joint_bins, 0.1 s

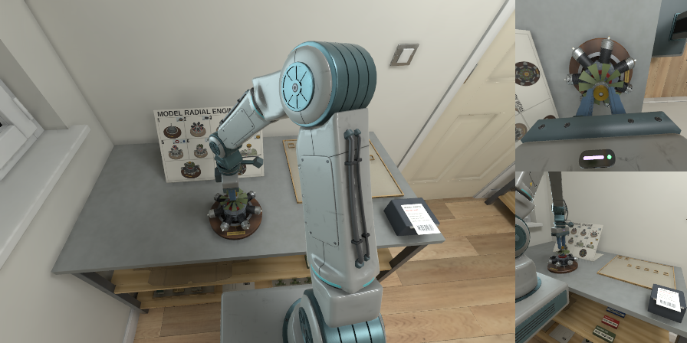R joints -4 30 25 115 -19 39 129, 471 187 147, 0 0 -100, -100 -4 0, 27. Torso joints 517. Base. Head -5 48. Camera 2 143 767, 67 -6 -74, -9 -100 0

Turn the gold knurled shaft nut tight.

128 128 127 128 129 128 130 39 128 128 128 128 128 128
